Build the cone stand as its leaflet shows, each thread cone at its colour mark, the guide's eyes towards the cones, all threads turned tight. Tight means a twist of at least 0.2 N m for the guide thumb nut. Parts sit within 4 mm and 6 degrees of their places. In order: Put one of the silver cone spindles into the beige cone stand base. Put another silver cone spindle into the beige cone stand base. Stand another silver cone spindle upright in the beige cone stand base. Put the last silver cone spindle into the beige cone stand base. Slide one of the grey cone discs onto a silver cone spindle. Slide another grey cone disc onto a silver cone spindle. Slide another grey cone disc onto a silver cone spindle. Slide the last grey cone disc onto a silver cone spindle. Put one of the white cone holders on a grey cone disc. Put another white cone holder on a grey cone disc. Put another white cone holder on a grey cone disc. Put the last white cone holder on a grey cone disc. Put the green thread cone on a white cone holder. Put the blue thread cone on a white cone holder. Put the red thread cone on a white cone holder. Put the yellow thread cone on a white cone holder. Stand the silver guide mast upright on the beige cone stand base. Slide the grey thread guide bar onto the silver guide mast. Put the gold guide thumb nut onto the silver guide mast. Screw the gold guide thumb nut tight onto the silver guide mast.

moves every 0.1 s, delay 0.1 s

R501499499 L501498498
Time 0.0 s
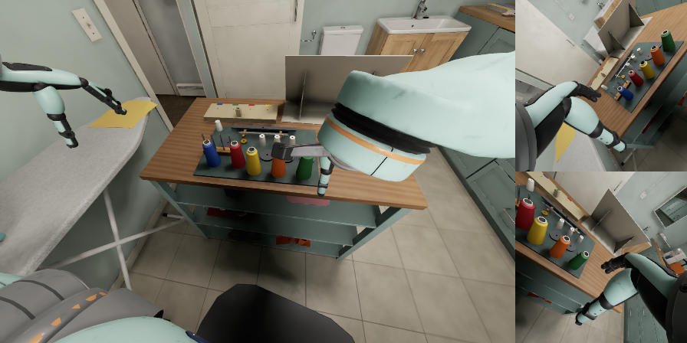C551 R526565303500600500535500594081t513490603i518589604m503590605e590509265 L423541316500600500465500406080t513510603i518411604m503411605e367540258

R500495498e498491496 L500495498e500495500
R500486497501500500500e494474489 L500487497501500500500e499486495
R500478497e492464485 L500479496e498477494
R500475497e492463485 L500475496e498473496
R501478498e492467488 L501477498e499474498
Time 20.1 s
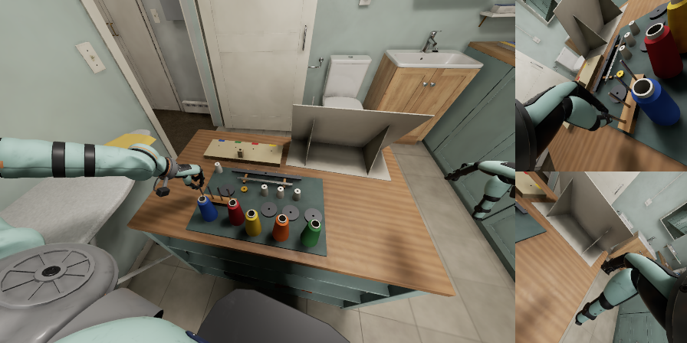C548 R605581303500600500521500598081t513490603i518589604m503590605e627524212 L442613340500600500429500430000t513469604i514453605m505463559e379529284

L500471499m500500498
L501460499t500497499i500503499
L503457501500499500500i500502499
L507470505500497500500t501498499m500500501
L512486511500495500500t501499500i500501500
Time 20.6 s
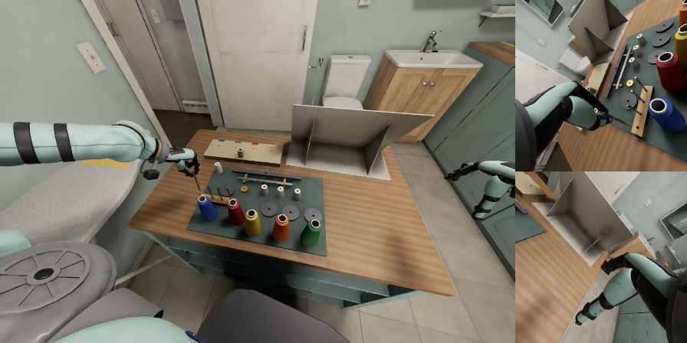C548 R605581304500600500521500598081t513490603i518589604m503590605e627524212 L444596342500600501430500428000t513468604i514453605m505463557e378523279

L519495519500493500500t501498499i501502499m500500502
L526499525500490499500t501496499i501504499m500500501
L531500529500487499500t500497499
L535500531501486500500t500495499i500504499m500500499e523523544
L537500533501486500500i500505498m500500498
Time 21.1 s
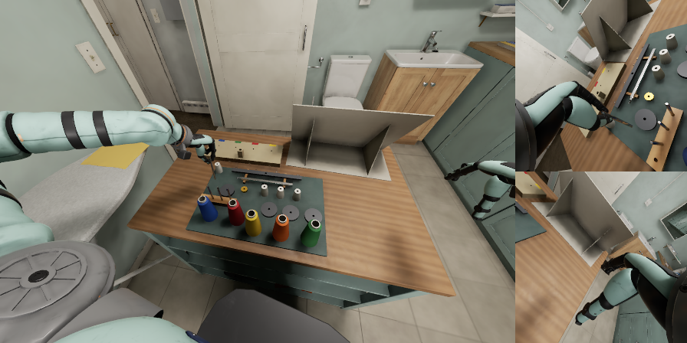C548 R605581303500600500521500598081t513490603i518589604m503590605e627524211 L459595356500600499446499416000t513468604i514453605m505463558e385534297

L537499534501485500500t500496499i500504498
L537499533501485500500t500497499i500503499
L537499533502485500500t500498500i500502500
L536500533502485500500t500497499m500500501
L536500534501485500500t500498499
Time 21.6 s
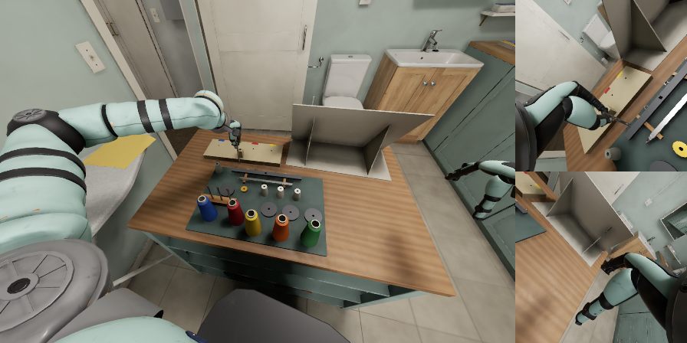C548 R605581303500600500521500598081t513490603i518589604m503590605e626524211 L479596375500600499472499404000t513468604i513453606m505463557e406543318

L537500534501485500500i500502499m500500502
L537501533502485500500t500499500
L535501532502486500500i500501499m500500502e557505516
L533500531502487501500t500499500
L529500527502488500500
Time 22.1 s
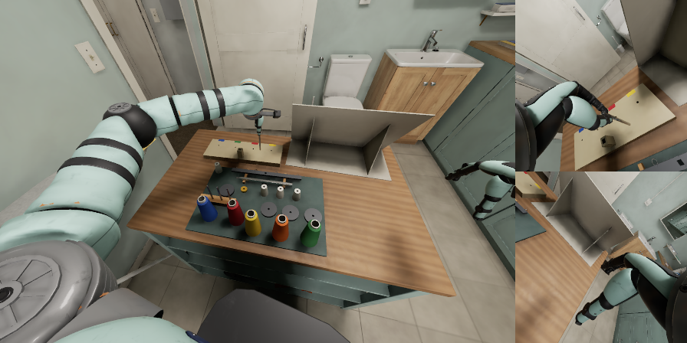C548 R605581303500600500521500598081t513490603i518589604m503590605e626524211 L499596394500600499499499400000t513469605i513453605m505463560e436547328

L523503522502490500500i500501500m500500501
L516506516502493500500t500498500i500502500
L510510510502495500500t500497499
L505515505m500500499
L501519502
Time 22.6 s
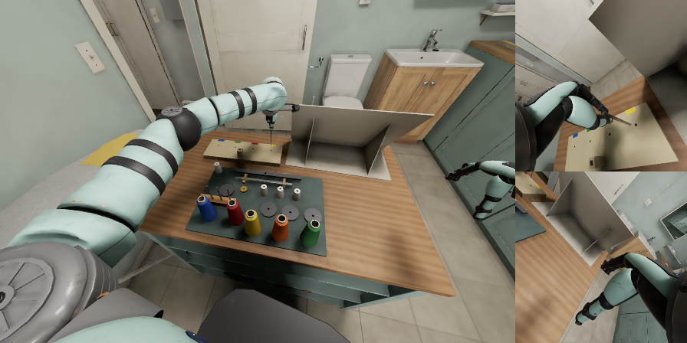C548 R605581303500600500521500598081t513490603i518589604m503590605e626524211 L507602402500600500512500401000t513468604i513452606m505463560e454551328

L499515500t500499500
L499509499m500500501
hold
L498500499
hold
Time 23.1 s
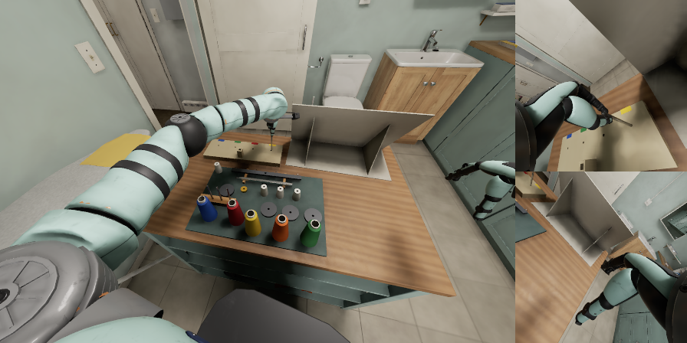C548 R605581303500600500521500598081t513490603i518589604m503590605e626524211 L507607402500600501511501401000t513469605i513453606m505463561e455554327

hold
hold
hold
hold
L498498498
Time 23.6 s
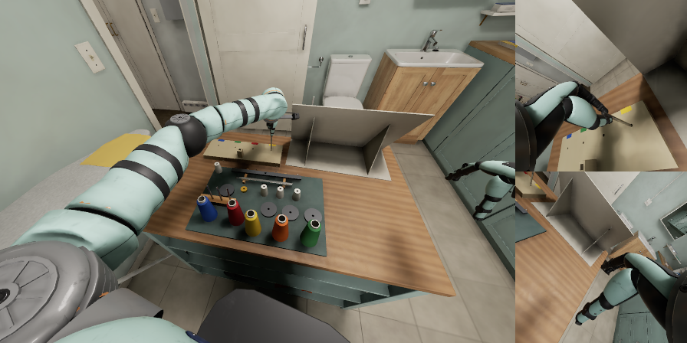C548 R605581303500600500521500598081t513490603i518589604m503590605e626524211 L507607403500600501511501401000t513469605i513453606m505463561e455554327

hold
hold
hold
L498499499
L498500499
